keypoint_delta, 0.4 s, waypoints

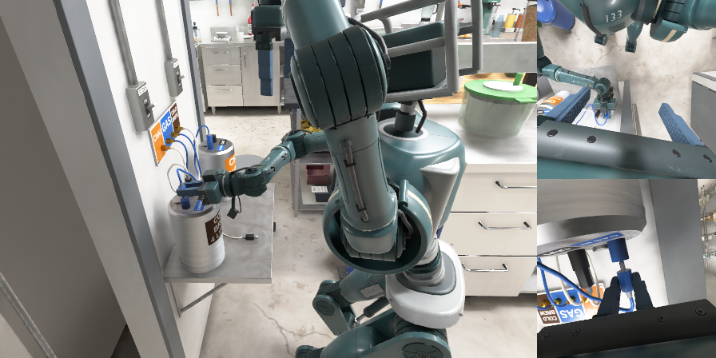R -249 487 748, -97 20 17, -17 0 -98, 20. L 16 149 592, 0 100 0, -37 0 -93, 110. Base. Camera 785, -1 52 85, 100 2 0

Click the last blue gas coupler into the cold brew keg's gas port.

R500508500497500479504500519 L500500500 B500500500
